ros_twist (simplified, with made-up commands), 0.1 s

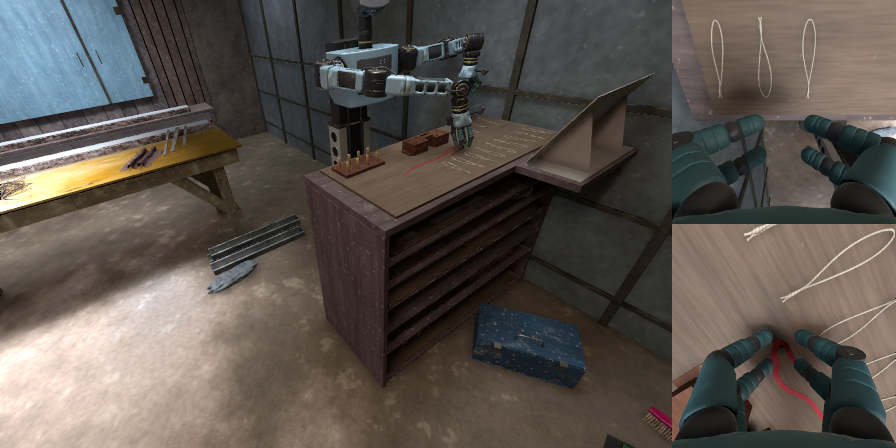R 548 105 918, 10 18 -98, 87 -50 0, 22, tips 19 -19 131, 19 19 131, -19 19 131, -19 -19 131. L 344 360 1024, 0 0 -100, 0 -100 0, 34, tips 19 25 109, 19 -25 110, -19 -25 110, -19 25 110. Base. Camera 1301 -957 1403, -71 41 -57, 55 83 -8

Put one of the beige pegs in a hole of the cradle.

right_twist: {linear: {x: -0.006, y: -0.011, z: 0.096}, angular: {x: -0.14, y: 0.09, z: -0.04}}
right_gripper: {position: 0.022}
right_thumb: {thumb_x: 0.000, thumb_y: 0.000, thumb_z: 0.000}
right_index: {index_x: 0.000, index_y: 0.000, index_z: 0.000}
right_middle: {middle_x: 0.000, middle_y: 0.000, middle_z: 0.000}
right_ring: {ring_x: 0.000, ring_y: 0.000, ring_z: 0.000}
left_twist: {linear: {x: 0.000, y: 0.000, z: 0.000}, angular: {x: 0.00, y: 0.00, z: 0.00}}
left_gripper: {position: 0.034}
left_thumb: {thumb_x: 0.000, thumb_y: 0.000, thumb_z: 0.000}
left_index: {index_x: 0.000, index_y: 0.000, index_z: 0.000}
left_middle: {middle_x: 0.000, middle_y: 0.000, middle_z: 0.000}
left_ring: {ring_x: 0.000, ring_y: 0.000, ring_z: 0.000}
cmd_vel: {linear: {x: 0.000, y: 0.000}, angular: {z: 0.00}}
